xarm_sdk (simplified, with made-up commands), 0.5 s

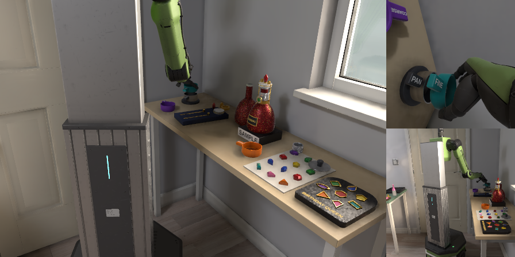R 629 -298 858, 45 -60 -66, 80 59 0, 49, tips 14 5 125, 15 93 127, 6 45 63, -10 43 56. Base. Camera -1129 -239 1378, 91 -4 -41, -3 -100 2
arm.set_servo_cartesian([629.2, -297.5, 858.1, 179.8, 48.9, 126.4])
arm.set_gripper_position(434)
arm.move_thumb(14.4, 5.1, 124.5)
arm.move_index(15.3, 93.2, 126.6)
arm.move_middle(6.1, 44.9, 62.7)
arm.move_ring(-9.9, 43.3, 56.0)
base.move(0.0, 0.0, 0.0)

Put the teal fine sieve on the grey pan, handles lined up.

arm.set_servo_cartesian([638.2, -295.9, 852.2, 180.0, 49.0, 126.7])
arm.set_gripper_position(304)
arm.move_thumb(14.4, 13.9, 124.6)
arm.move_index(14.7, 85.0, 127.5)
arm.move_middle(6.1, 44.9, 62.6)
